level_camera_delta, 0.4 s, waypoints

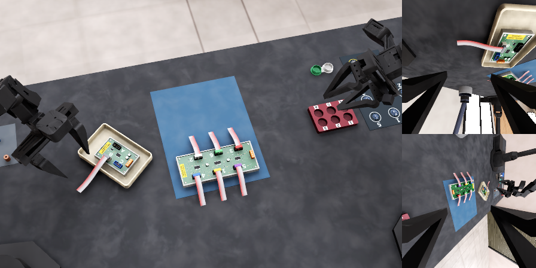R 298 717 457, -74 66 -15, -65 -75 -10, 66. L -227 848 368, 52 77 -36, 56 1 83, 66. Camera 959, 4 89 46, 100 -4 0

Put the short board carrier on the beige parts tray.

R500500500501499502499 L488485475500500500500
